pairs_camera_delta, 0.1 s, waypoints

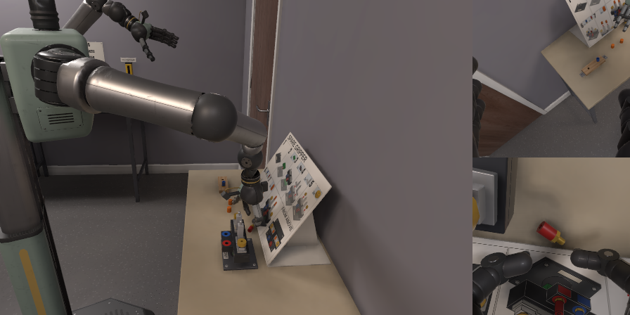R 51 205 1040, 4 88 47, -37 -42 83, 32, tips 0 -26 129, 23 101 131, 0 24 131, -23 103 129. L -300 -445 1283, 78 62 6, -48 66 -58, 126, tips 0 76 145, 23 -74 147, 0 -74 147, -23 -74 147. Camera 657, 3 -91 -41

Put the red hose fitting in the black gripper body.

R: position x=+1 y=+15 z=+6 rotation rx=+0.1 ry=-0.1 rz=+0.0 grip=-1 thumb thumb_x=+0 thumb_y=+0 thumb_z=+0 index index_x=+0 index_y=+2 index_z=-1 middle middle_x=+0 middle_y=+0 middle_z=+0 ring ring_x=+0 ring_y=+0 ring_z=+0 | L: position x=-1 y=+0 z=-1 rotation rx=+0.0 ry=+0.0 rz=+0.0
